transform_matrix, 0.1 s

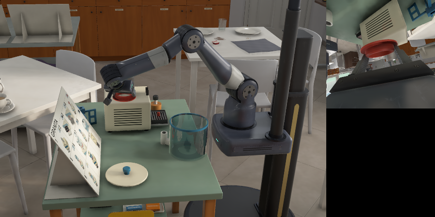R 576 1 229, -23 -73 -65, 95 -30 0, 77. Base. Camera 622 1689 951, -11 -90 -43, -99 12 1
matrix: 0.192 0.955 -0.228 0.576 0.619 -0.298 -0.727 0.001 -0.762 -0.002 -0.648 0.229; gripper: 0.077
base: 0.000 0.000 0.000

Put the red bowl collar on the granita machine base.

matrix: 0.188 0.957 -0.221 0.573 0.614 -0.290 -0.735 -0.037 -0.767 0.003 -0.642 0.270; gripper: 0.067
